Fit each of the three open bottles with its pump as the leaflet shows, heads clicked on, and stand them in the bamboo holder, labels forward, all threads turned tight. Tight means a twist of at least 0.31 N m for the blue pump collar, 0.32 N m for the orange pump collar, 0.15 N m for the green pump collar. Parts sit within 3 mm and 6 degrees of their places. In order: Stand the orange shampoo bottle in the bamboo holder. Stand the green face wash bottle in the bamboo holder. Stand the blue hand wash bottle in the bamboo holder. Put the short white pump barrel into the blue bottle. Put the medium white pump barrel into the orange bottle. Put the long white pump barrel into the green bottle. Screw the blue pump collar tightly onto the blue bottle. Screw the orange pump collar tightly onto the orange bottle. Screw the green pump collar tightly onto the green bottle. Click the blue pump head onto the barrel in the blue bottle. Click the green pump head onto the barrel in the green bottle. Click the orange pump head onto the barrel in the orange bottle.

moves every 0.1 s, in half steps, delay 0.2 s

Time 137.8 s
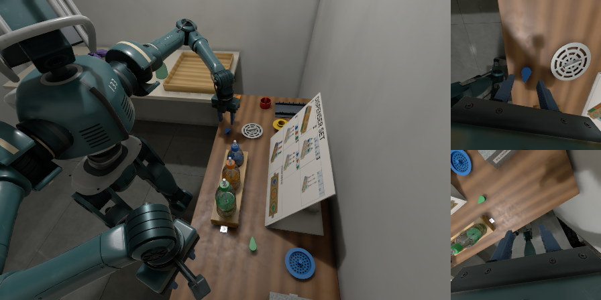C549 R472631279500600500449500414052e401594259 L494675443499600501590501457046e456599503

hold
hold
hold
L502516499
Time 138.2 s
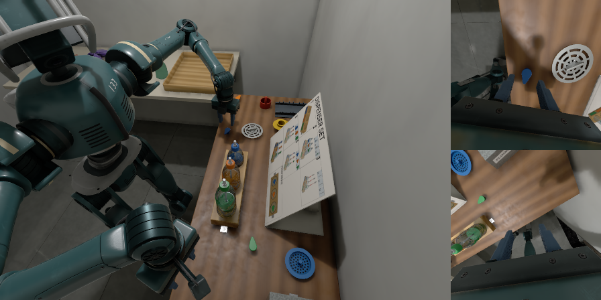C549 R472631279500600500449500414052e401594259 L494677443499600501591501458046e456599503

L503534497499498498500
L503540497
L501540498500500500500
L500536500
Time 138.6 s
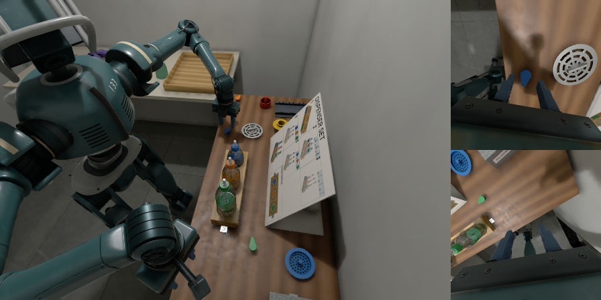C549 R472631279500600500449500414052e401594259 L495681443500600501591500458046e458599502

L500530500
L500516500
hold
L500500500
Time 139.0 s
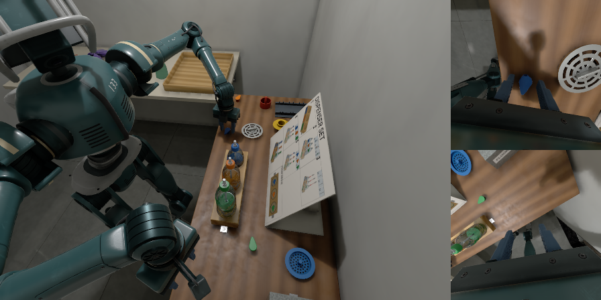C549 R472631279500600500449500414052e401594259 L495689442500600501591500458046e460601500

L500500500500500500460
L500500500500500500460
L500500500500500500460
L500500500500500500463
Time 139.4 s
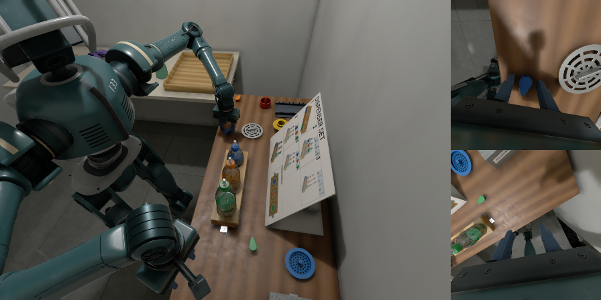C549 R472631279500600500449500414052e401594259 L495689443500600501591500458041e461601500

hold
hold
hold
hold
